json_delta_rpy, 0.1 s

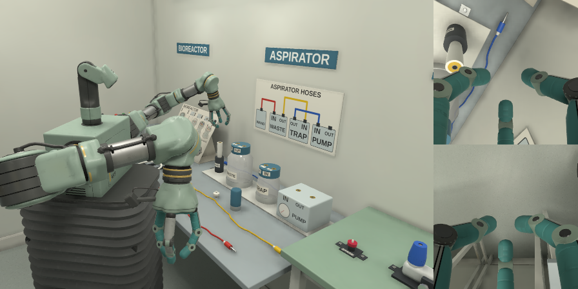R 418 -451 253, 0 -26 -97, 0 97 -26, 25, tips 0 -20 147, 18 10 147, -18 10 147. L 401 644 252, 25 23 -94, -25 95 17, 40, tips 0 28 147, 24 -14 147, -24 -14 147. Base. Camera 564 -1002 679, -11 94 -31, 99 12 2

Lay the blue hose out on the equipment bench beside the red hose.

{"right": {"position": {"x": -0.1, "y": -0.3, "z": -0.1}, "grip": 0.18}, "left": {"position": {"x": 2.5, "y": 5.9, "z": -5.8}, "rotation": {"roll": -0.6, "pitch": 1.0, "yaw": 1.0}}}
